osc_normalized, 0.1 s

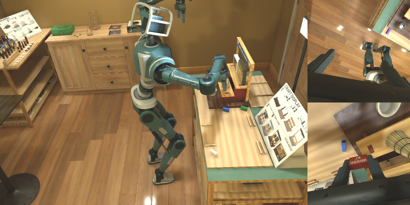R 447 -258 988, 19 -10 -98, 46 89 0, 41. L 332 334 1274, 0 0 -100, 0 -100 0, 110. Base. Camera -252 -1645 2014, 12 80 -59, 97 -21 -9

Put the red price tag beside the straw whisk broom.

[0.032, 0.078, -0.067, 0.000, 0.001, 0.104, 0.35, 0.000, 0.000, 0.000, 0.000, 0.000, 0.000, -1.00, 0.000, 0.000, 0.000]
